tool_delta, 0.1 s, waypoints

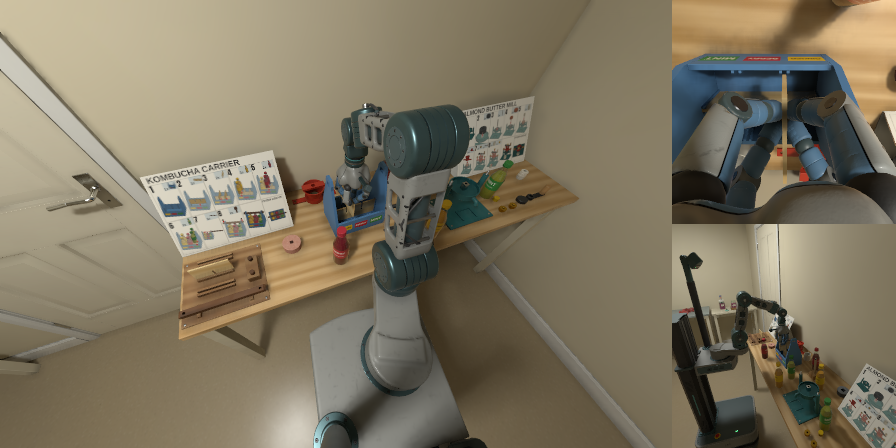R 55 583 553, 0 100 0, -92 0 40, 7, tips 0 -12 157, 14 0 157, 0 14 156, -12 0 157. Base. Camera 733, 0 80 60, 100 0 0

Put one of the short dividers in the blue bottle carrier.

R500500505500500499493t500511494i482499490m501485491r516499490
